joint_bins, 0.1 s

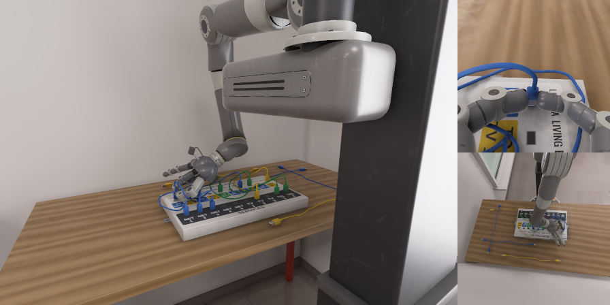R joints -2 78 -14 98 -62 -80 115, 544 135 60, 12 81 -57, 99 -11 5, 6, tips 0 -17 157, 30 126 155, 0 12 159, -30 125 156. Torso joints 970. Base. Camera -263 405 404, 83 -50 -23, -52 -85 -1

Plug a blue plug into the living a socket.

128 129 128 128 128 128 128 0 128 128 128 128 128 128 128 128 128 128 128 128 128 128 128 128
